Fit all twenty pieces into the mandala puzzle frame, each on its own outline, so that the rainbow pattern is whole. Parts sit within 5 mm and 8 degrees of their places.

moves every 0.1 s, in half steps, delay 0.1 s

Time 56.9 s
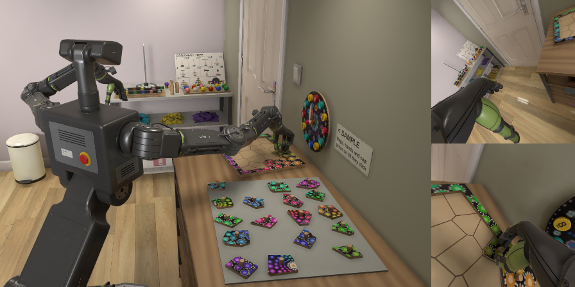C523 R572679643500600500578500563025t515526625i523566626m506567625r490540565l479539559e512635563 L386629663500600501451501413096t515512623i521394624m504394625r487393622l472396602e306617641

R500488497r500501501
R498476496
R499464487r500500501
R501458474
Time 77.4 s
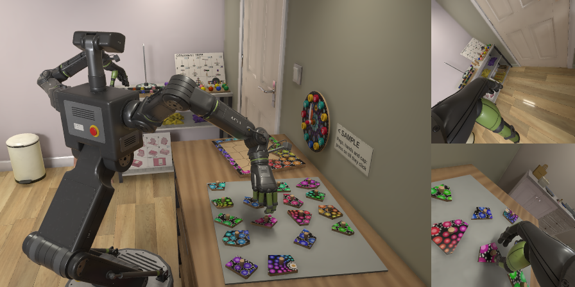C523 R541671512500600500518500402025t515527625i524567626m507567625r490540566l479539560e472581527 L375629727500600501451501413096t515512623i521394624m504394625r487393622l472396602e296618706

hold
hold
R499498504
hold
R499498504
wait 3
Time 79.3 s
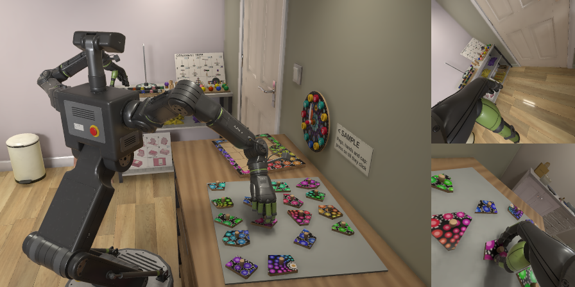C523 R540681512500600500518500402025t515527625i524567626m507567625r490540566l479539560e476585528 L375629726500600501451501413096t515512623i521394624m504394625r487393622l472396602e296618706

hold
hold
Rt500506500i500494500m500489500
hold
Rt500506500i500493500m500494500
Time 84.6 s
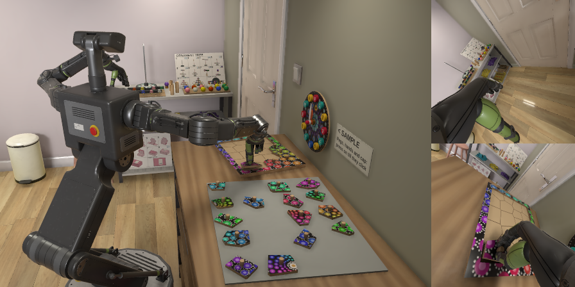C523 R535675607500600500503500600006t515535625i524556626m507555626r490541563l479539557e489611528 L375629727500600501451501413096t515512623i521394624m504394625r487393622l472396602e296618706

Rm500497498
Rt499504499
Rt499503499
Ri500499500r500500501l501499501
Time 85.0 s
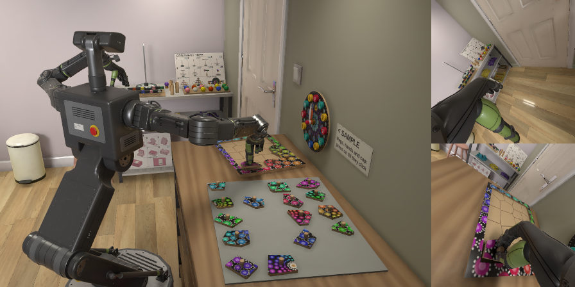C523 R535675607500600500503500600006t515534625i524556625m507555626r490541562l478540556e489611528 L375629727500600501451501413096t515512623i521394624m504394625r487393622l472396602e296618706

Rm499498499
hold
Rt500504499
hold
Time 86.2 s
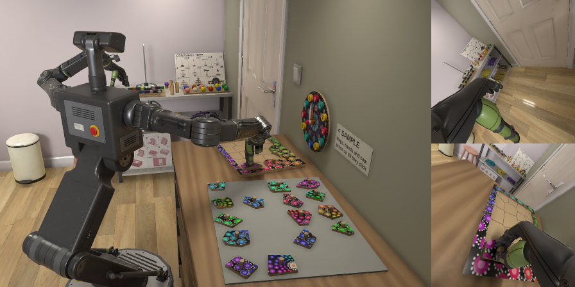C523 R535677607500600500493500600006t515534625i524557626m506555626r490541563l479539557e491613529 L375629727500600501451501413096t515512623i521394624m504394625r487393622l472396602e296618706

R498508499
R498508496
R497504493
R497500493
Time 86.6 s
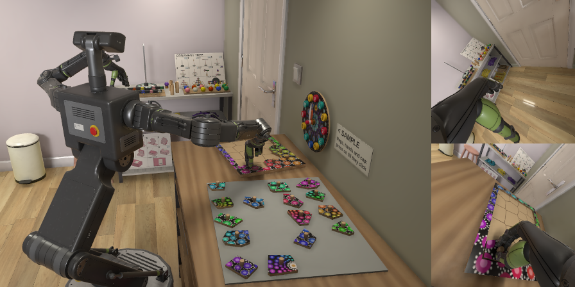C523 R535679606500600500493500600006t515534625i524557626m506555626r490541563l479539557e491613529 L375629727500600501451501413096t515512623i521394624m504394625r487393622l472396602e296618706

R498500496
hold
R498500499
hold
Rt500504499i499498499
hold
Rr500500499
hold
Rt500501500i500499500m500499500r499500500
Rt500499500i500501500m500501500r500500501
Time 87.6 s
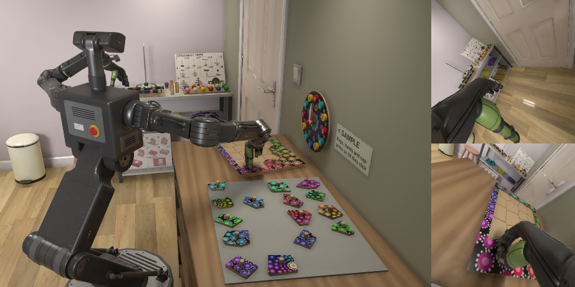C523 R535680606500600500493500600007t515534625i524557625m506555626r490541562l479539557e490613529 L375629727500600501451501413096t515512623i521394624m504394625r487393622l472396602e296618706

Rt500497500i500503500m500503500
Rt500495500i500505500m500505500
R499500502t500492500i500510500m500512500r500500501l500500501
Rt500495500i500508500m500510500r500500502l500500502
Rt500496500i500504500m500506500
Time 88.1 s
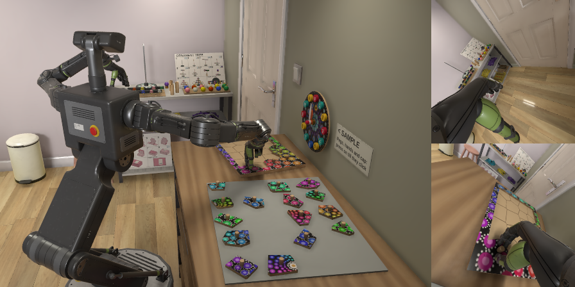C523 R535680606500600500493500600023t515528625i524566625m506566625r490541564l479539558e490613529 L375629727500600501451501413096t515512623i521394624m504394625r487393622l472396602e296618706

Rr500500502l500500502
hold
R500496500
R500488500
R500476500
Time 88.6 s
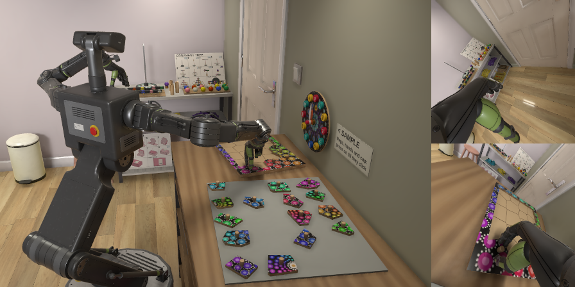C523 R535679605500600500493500600026t515526625i524567625m506567626r490541566l479539560e490613529 L375629727500600501451501413096t515512623i521394624m504394625r487393622l472396602e296618706

R509464501500504500500t500501500
R522456501500512500500
R543460498500526500500
R563468493500540500500
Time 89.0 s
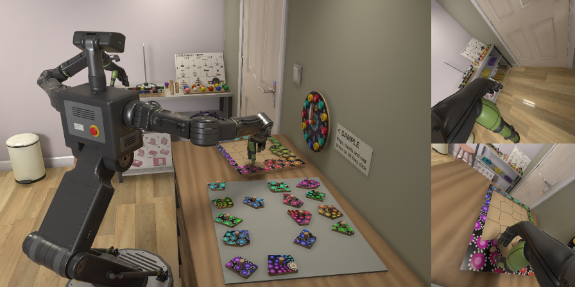C523 R538672605500600500499500600025t515527625i524567625m506567626r490541566l479539560e490612528 L375629727500600501451501413096t515512623i521394624m504394625r487393622l472396602e296618706

R581480489500554500500
R592488484498564499500
R588494479498568499500
R582496474498570499500
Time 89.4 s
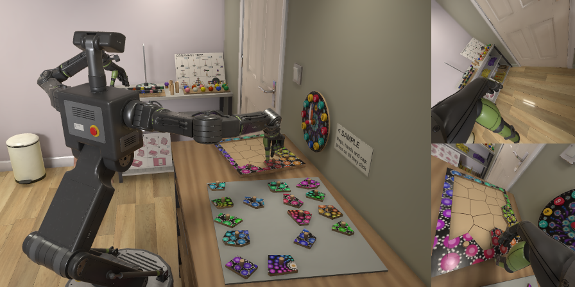C523 R558668602499600500545500589025t515527625i524567625m506567626r490541566l479539560e493610532 L375629727500600501451501413096t515512623i521394624m504394625r487393622l472396602e296618706

R572498470500570497500
R563498466500570497500
R553498459500568497500e505496506
R546498456498568499500
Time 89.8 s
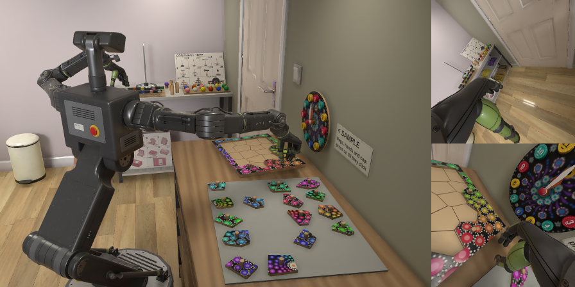C523 R571668596499600500580500560025t515527625i524567625m506567626r490541566l479539560e494609534 L375629727500600501451501413096t515512623i521394624m504394625r487393622l472396602e296618706

R537498450498570499500
R526498445498570499500
R517496441500570497500
R508496437500570497500
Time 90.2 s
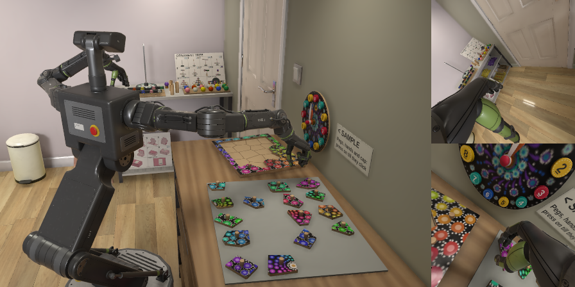C523 R579669585499600500599501513025t515527625i524567625m506567626r490541566l479539560e495608535 L375629727500600501451501413096t515512623i521394624m504394625r487393622l472396602e296618706

R500496431500570500500
R490496427500570500500
R481496423500570500500
R472498419498568499500
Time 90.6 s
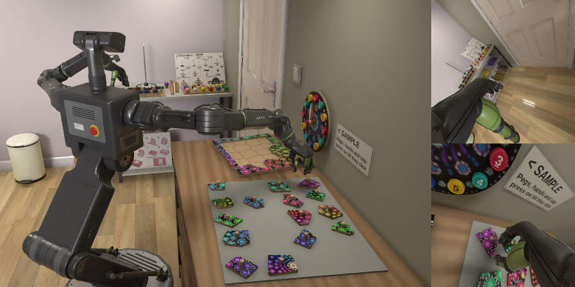C523 R579668569500600500593500462025t515527625i524567625m506567626r490541566l479539560e494605535 L375629727500600501451501413096t515512623i521394624m504394625r487393622l472396602e296618706

R464498419498566499500
R460498421500562500500
R461498431500552500500
R466500444499540502500
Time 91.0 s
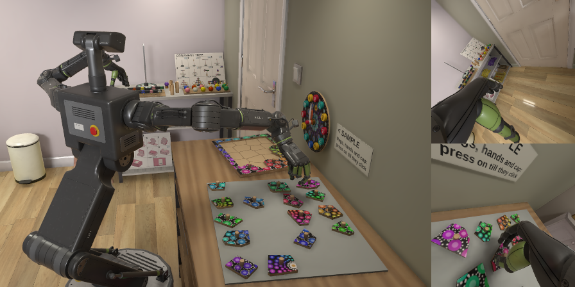C523 R572669552500600500565500424025t515527625i524567625m506567626r490541566l479539560e491602532 L375629727500600501451501413096t515512623i521394624m504394625r487393622l472396602e296618706

R475502463499528502500
R485506477500516500500
R493506490500506500500
R497506498
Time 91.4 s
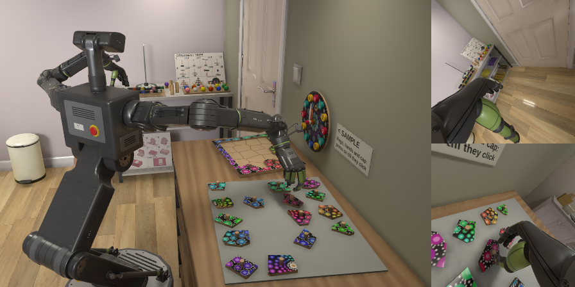C523 R567670544500600500550500414025t515527625i524567625m506567626r490541566l479539560e489600531 L375629727500600501451501413096t515512623i521394624m504394625r487393622l472396602e296618706

hold
hold
hold
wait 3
R499510502
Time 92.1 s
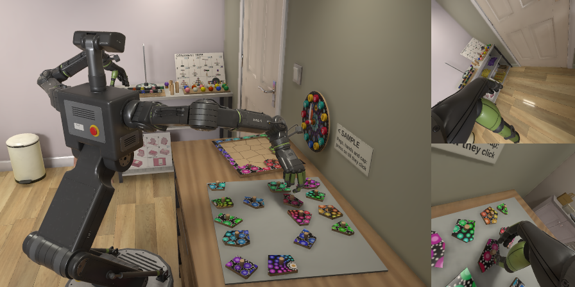C523 R567671544500600500550500414025t515527625i524567625m506567626r490541566l479539560e489600531 L375629727500600501451501413096t515512623i521394624m504394625r487393622l472396602e296618706

R499522502
R499532502
R499536502
R499532502
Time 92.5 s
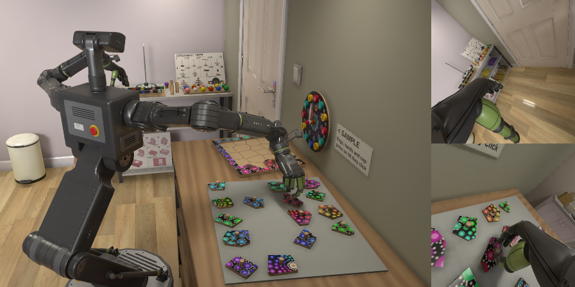C523 R567676544500600500550500414025t515527625i524567625m506567626r490541566l479539560e490601532 L375629727500600501451501413096t515512623i521394624m504394625r487393622l472396602e296618706

R499522502
hold
R499500502
hold
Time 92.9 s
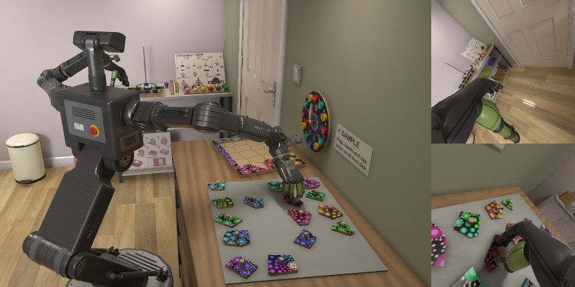C523 R568681544500600500551500414025t515527625i524567625m506567626r490541566l479539560e492603533 L375629727500600501451501413096t515512623i521394624m504394625r487393622l472396602e296618706

hold
Rt500506500i500490500m500489500
hold
Rt500505500i500494500m500494500
Rt500505500i500497500m500497500
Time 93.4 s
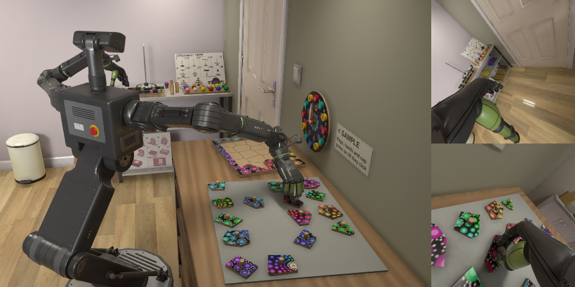C523 R568681544500600500551500414010t515532625i524558626m506558626r490541566l479539560e492603533 L375629727500600501451501413096t515512623i521394624m504394625r487393622l472396602e296618706

Rt500501500m500499500
Rt500505498i499496499m500496498r500500499l500500499
R497490500t501505498m500496498r500500497l500500497
R497480500t501506499i499496499m500496499l501500497
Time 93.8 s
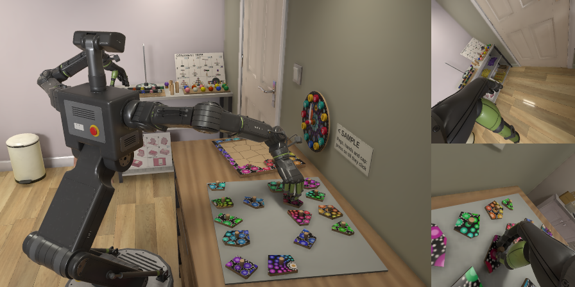C523 R567680544500600500551500414007t515535624i524556625m506556625r490541565l478539558e492603533 L375629727500600501451501413096t515512623i521394624m504394625r487393622l472396602e296618706

R498466503500498500500t500505499r500500497
R497456508500492500500r499500497l501501498e486494488
R494454515500482500500t500506498l500500498
R491460523500470500500t500505498i500498499r500501498l500501498
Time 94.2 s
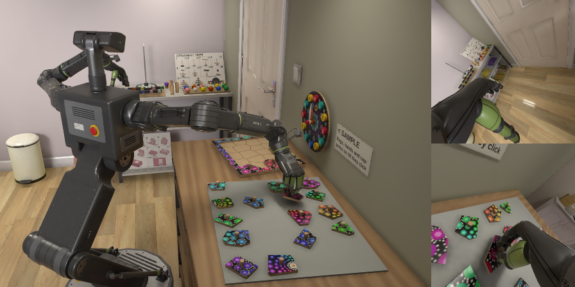C523 R567673545500600500554500416006t515535624i524555626m506556626r490541561l479540556e490601531 L375629727500600501451501413096t515512623i521394624m504394625r487393622l472396602e296618706

R488470531500456500500t500504499
R487482540500444500500t500505499r500501499
R485490546500438500500
R484496547500436500500
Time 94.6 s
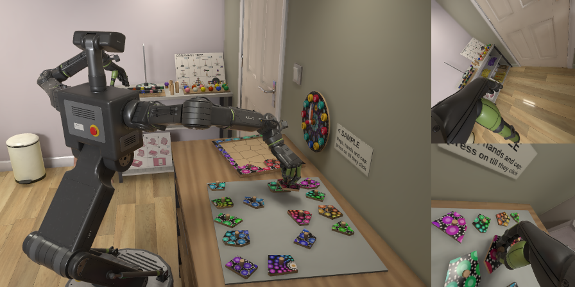C523 R564668554500600500583500444006t515535624i524555625m506556626r490542560l479540554e483597526 L375629727500600501451501413096t515512623i521394624m504394625r487393622l472396602e296618706

R484498547500434500500l500500499
R484498547502434501500
R484498547502434501500
R484498547500436500500t500504499
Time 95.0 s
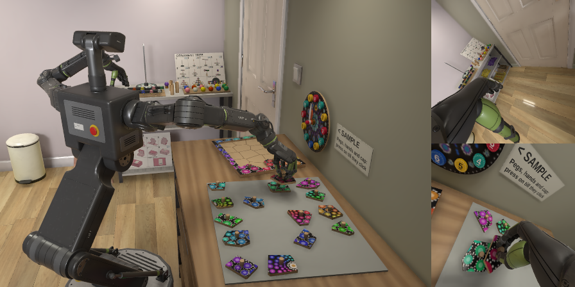C523 R562668562500600500599500485006t515535624i524555625m506556626r490542560l478540554e479596524 L375629727500600501451501413096t515512623i521394624m504394625r487393622l472396602e296618706

R485498546500436500500l500500501
R485498546502434501500e493516490
R485498546502434501500r500500501e498528489
R484498547500434500500
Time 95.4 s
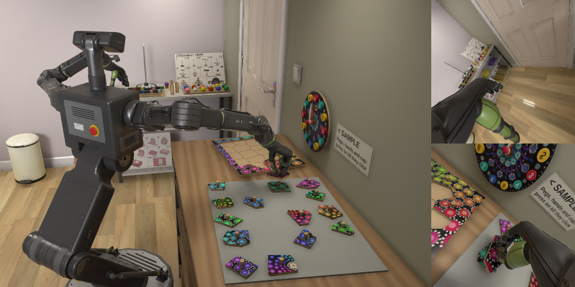C523 R558668572499600500595501532006t515535624i524555625m506556626r490542560l478540554e476597522 L375629727500600501451501413096t515512623i521394624m504394625r487393622l472396602e296618706

R484498547501434498500
R484500547500434500500
R483498549500432500500
R484498547500434500500
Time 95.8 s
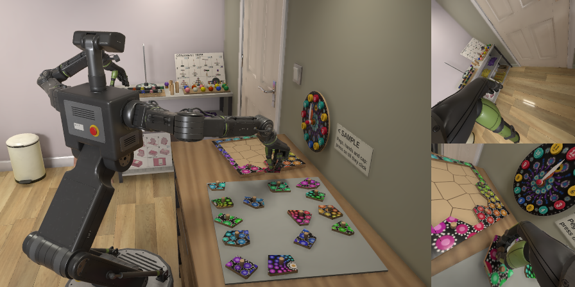C523 R555668582500600500569500572006t515535624i524555625m506556626r490542560l478540554e479605521 L375629727500600501451501413096t515512623i521394624m504394625r487393622l472396602e296618706

R484498547500434500500
R485498548500434500500
R484498547500434500500
R484498547500434500500
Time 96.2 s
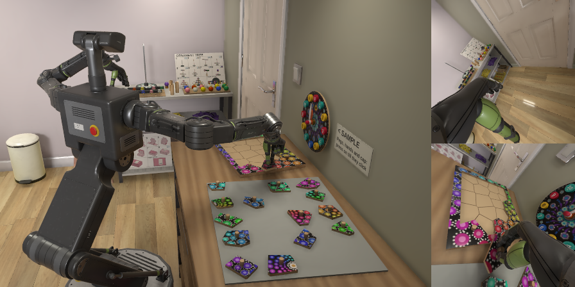C523 R552668592500600500527500596006t515535624i524555625m506556626r490542560l478540554e486613525 L375629727500600501451501413096t515512623i521394624m504394625r487393622l472396602e296618706

R484498547500434500500
R484498547500434500500
R485498546500434500500
R485498546500434500500
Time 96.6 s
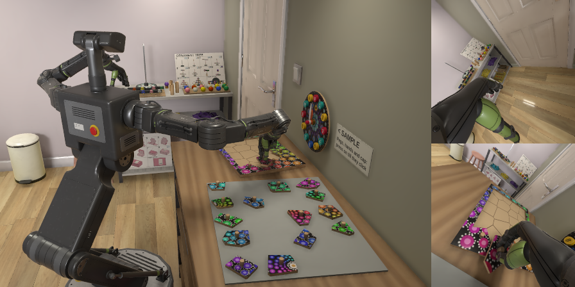C523 R548668602500600500478500598006t515535624i524555625m506556626r490542560l478540554e496617534 L375629727500600501451501413096t515512623i521394624m504394625r487393622l472396602e296618706

R485498546500436500500
R483498545500440500500
R485502538500446500500
R488506531500458500500
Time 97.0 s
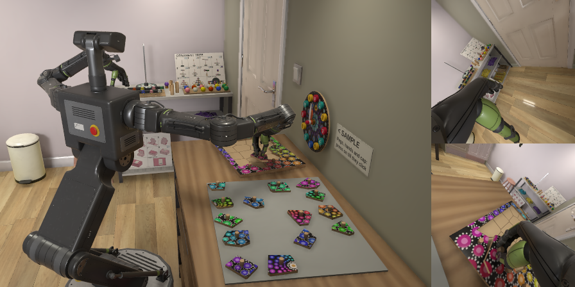C523 R545668612500600500436500577006t515535624i524555625m506556626r490542560l478540554e505620548 L375629727500600501451501413096t515512623i521394624m504394625r487393622l472396602e296618706

R491512520500470500500
R494518513500480500500
R495522507498488499500
R496524502
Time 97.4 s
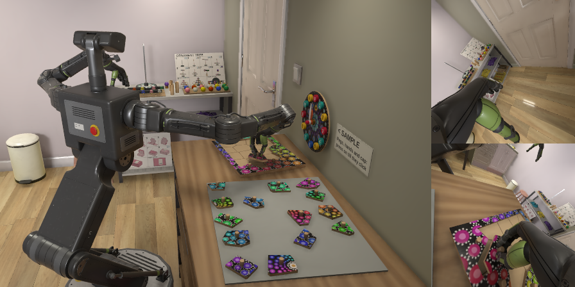C523 R544672616500600500422500562006t515535624i524555625m506556626r490542560l478540554e509622556 L375629727500600501451501413096t515512623i521394624m504394625r487393622l472396602e296618706

R498520499500500500500
R498508499
hold
hold
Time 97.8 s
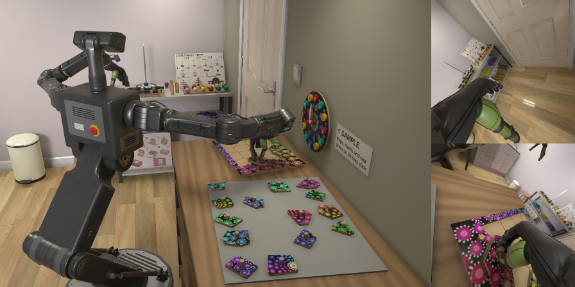C523 R544676616500600500421500562006t515535624i524555625m506556626r490542560l478540554e509622557 L375629727500600501451501413096t515512623i521394624m504394625r487393622l472396602e296618706

hold
hold
R497496500
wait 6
R497498498501500498500i500499500m500497498
R495502497503498500500
R495506497
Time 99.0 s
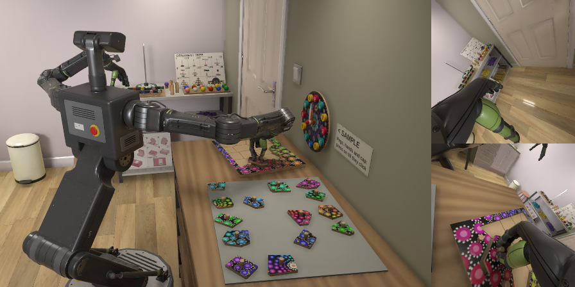C523 R543676616500600501421500561006t515535624i524556626m506556625r490542560l478540554e509622556 L375629727500600501451501413096t515512623i521394624m504394625r487393622l472396602e296618706

R498508499
R497508500
R497508500
R499506494
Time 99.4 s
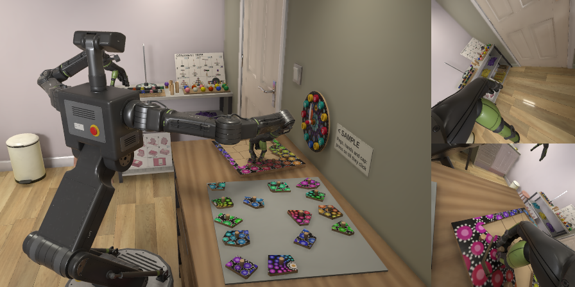C523 R543678616500600501421499561006t515535624i524556626m506556625r490542560l478540554e509622556 L375629727500600501451501413096t515512623i521394624m504394625r487393622l472396602e296618706

R501502488
R501500488
R500500493
hold
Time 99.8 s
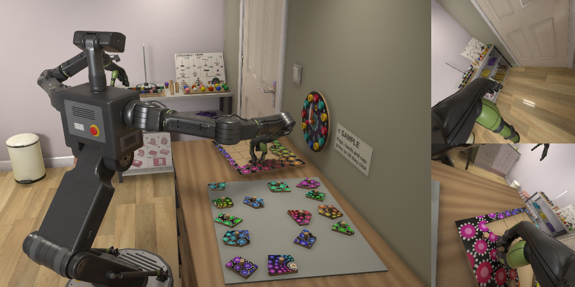C523 R544679614500600501421499561006t515535624i524556626m506556625r490542560l478540554e509623556 L375629727500600501451501413096t515512623i521394624m504394625r487393622l472396602e296618706

R498500499
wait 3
Rt500502499m500498499
Rt501500500i500499500m500499500
Rt500498500i500502500m500502500
Rt500496500i500505500m500504500
Rt500490500i501511500m500511500r500500501l500500501
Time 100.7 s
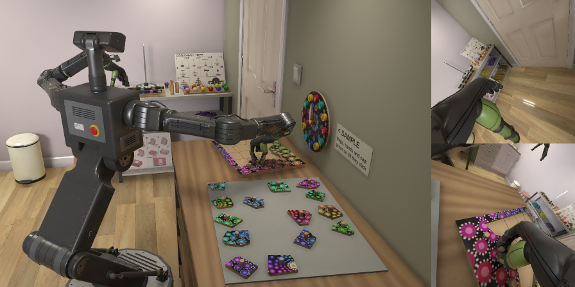C523 R544679614500600501421499561008t515534624i524556626m506557626r490542560l478540554e509623556 L375629727500600501451501413096t515512623i521394624m504394625r487393622l472396602e296618706

Rt500494500i500510500m500510500r500499503l500500502
Ri499506500m500506500r500498503
Rr500499503l500500502
Rr500500502
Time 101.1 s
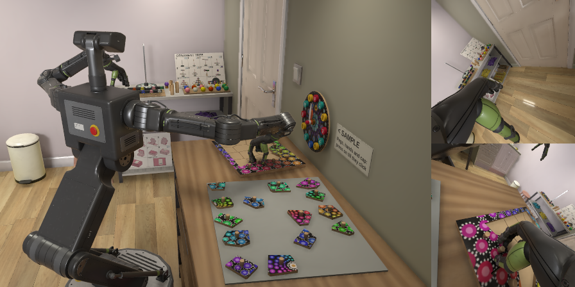C523 R544680614500600501421499561025t515527624i524567626m506567626r490540563l478540556e509623556 L375629727500600501451501413096t515512623i521394624m504394625r487393622l472396602e296618706

Rm500499500r500500502l500500502
R497492500
R497482500r500500501
R495470494l501499501
R493458483
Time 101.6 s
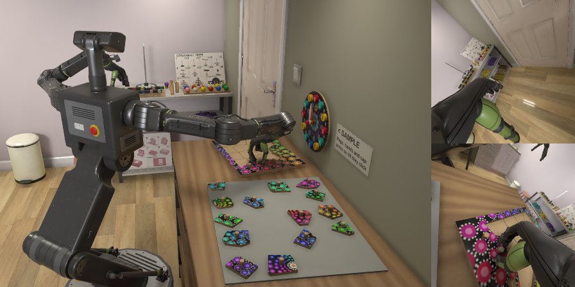C523 R544677614500600501421499561025t515527624i524567626m506567626r490540566l478540559e508622555 L375629727500600501451501413096t515512623i521394624m504394625r487393622l472396602e296618706

R485456465500502500500
R475464441498504499500
R467472415498506499500
R460482391499508502500e443484414
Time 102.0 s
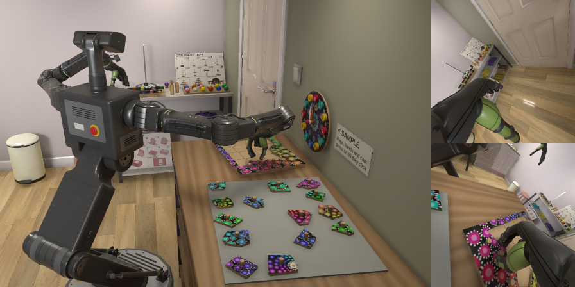C523 R540670604501600500422500562025t515527624i524567626m506567626r490540566l479539559e503619544 L375629727500600501451501413096t515512623i521394624m504394625r487393622l472396602e296618706

R455490380499508502500e433490411
R453494376500508500500e427490416
R453496376500506500500e423482426
R453500376499506502500e425486437
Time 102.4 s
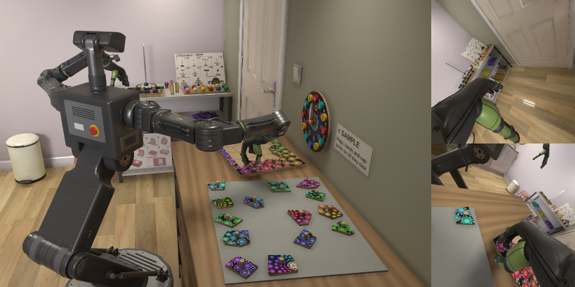C523 R533668581501600500425500567025t515527624i524567626m506567626r490540566l479539559e491617529 L375629727500600501451501413096t515512623i521394624m504394625r487393622l472396602e296618706

R454498377499508502500e422488445
R456498378500508500500
R454498377500508500500
R454496377499508502500e433482470
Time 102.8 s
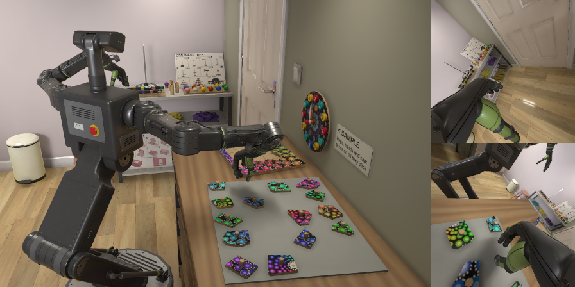C523 R522668551501600500430500571025t515527624i524567626m506567626r490540566l479539559e470614514 L375629727500600501451501413096t515512623i521394624m504394625r487393622l472396602e296618706

R455498380499508502500e443470480
R458498387499506502500e452462488
R462498402500506500500e466468493
R470500420498504499500e476482495
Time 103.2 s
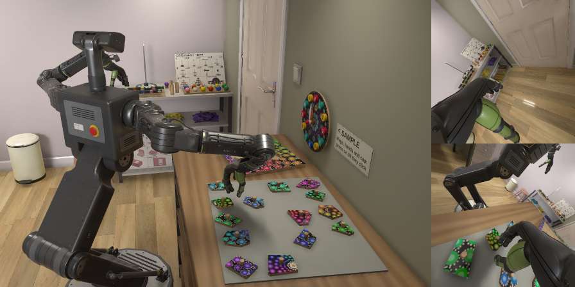C523 R513668525500600501434499575025t515527624i524567626m506567626r490540566l479539559e460607511 L375629726500600501451501413096t515512623i521394624m504394625r487393622l472396602e296618706

R480502442497504500500e487492498
R488504465e494492501
R493506483e499492502
R496508495e503492502
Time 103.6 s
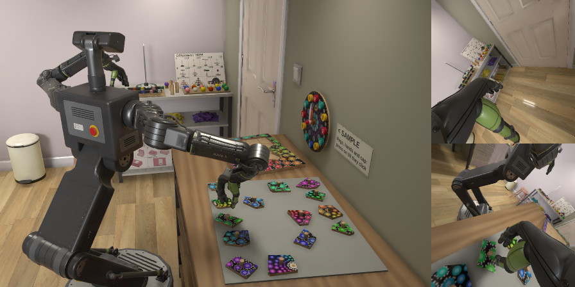C523 R509669514500600500435500576025t515527624i524567626m506567626r490540566l479539559e458606511 L375629726500600501451501413096t515512623i521394624m504394625r487393622l472396602e296618706

R499506502e503494502
Re503494502
R500498503
hold
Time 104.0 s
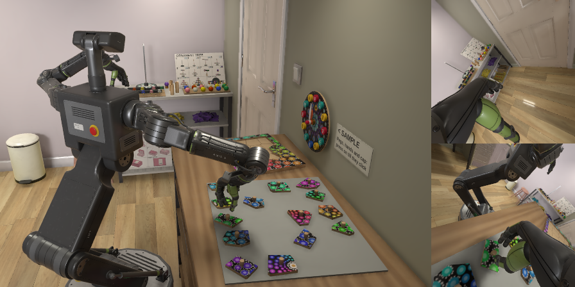C523 R509671513500600500435500576025t515527624i524567626m506567626r490540566l479539559e459604511 L375629726500600501451501413096t515512623i521394624m504394625r487393622l472396602e296618706

hold
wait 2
R501498506
R503500507
hold
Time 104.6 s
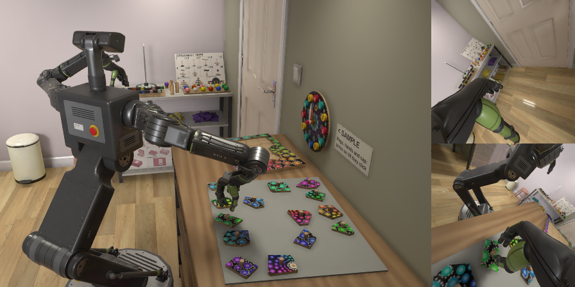C523 R509671514500600500435500576025t515527624i524567626m506567626r490540566l479539559e459604511 L375629726500600501451501413096t515512623i521394624m504394625r487393622l472396602e296618706

R500498503
hold
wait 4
R499508502
R499522502
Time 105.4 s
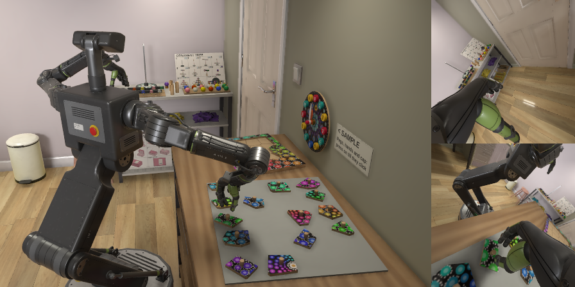C523 R509672514500600500435500576025t515527624i524567626m506567626r490540566l479539559e459605511 L375629726500600501451501413096t515512623i521394624m504394625r487393622l472396602e296618706

R500534500
R500538500
R499532502
R500520503
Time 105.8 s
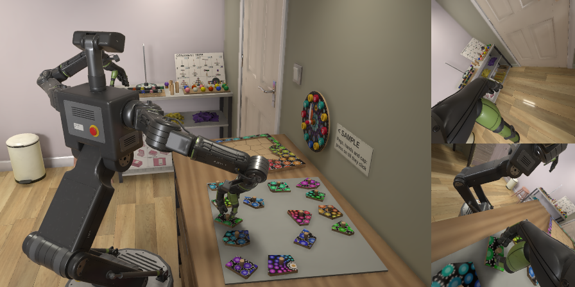C523 R509679513500600500435500576025t515527624i524567626m506567626r490540566l479539559e460608511 L375629726500600501451501413096t515512623i521394624m504394625r487393622l472396602e296618706

R500508503
hold
hold
R499498502t500506500i500494500m500495500
Rt500511500
